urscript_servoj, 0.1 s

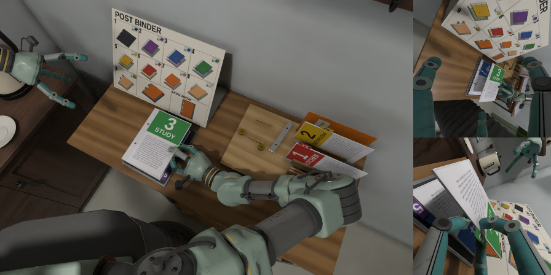R joints 42 67 -105 114 71 41 10, 404 -197 94, 69 70 -20, 65 -48 59, 11, tips 0 -19 147, 2 1 140, -18 7 147. L joints 75 29 -73 67 -91 80 -59, 619 64 234, 2 -71 -71, 42 -64 65, 142, tips 0 82 147, 71 -41 147, -71 -41 147. Torso joints 485. Base. Camera 99 -289 866, 40 -3 -92, -14 -99 -3
servoj([0.7405, 1.1643, -1.8264, 1.9840, 1.2474, 0.7190, 0.1699]) # right
rq_move(235) # right
set_thumb([0.000, -0.019, 0.147]) # right
set_index([0.002, 0.001, 0.140]) # right
set_middle([-0.018, 0.007, 0.147]) # right
servoj([1.3127, 0.5069, -1.2684, 1.1680, -1.5924, 1.3955, -1.0221]) # left
rq_move(0) # left
set_thumb([0.000, 0.082, 0.147]) # left
set_index([0.071, -0.041, 0.147]) # left
set_middle([-0.071, -0.041, 0.147]) # left
set_torso([0.485])
set_base([0.000, 0.000, 0.0000])

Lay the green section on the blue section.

servoj([0.7264, 1.1207, -1.8133, 1.9534, 1.2890, 0.7323, 0.1494]) # right
rq_move(232) # right
set_thumb([0.000, -0.017, 0.146]) # right
set_index([-0.008, -0.005, 0.132]) # right
set_middle([-0.014, 0.010, 0.146]) # right
servoj([1.3132, 0.5073, -1.2686, 1.1692, -1.5923, 1.3963, -1.0209]) # left
set_base([0.000, 0.000, 0.0003])
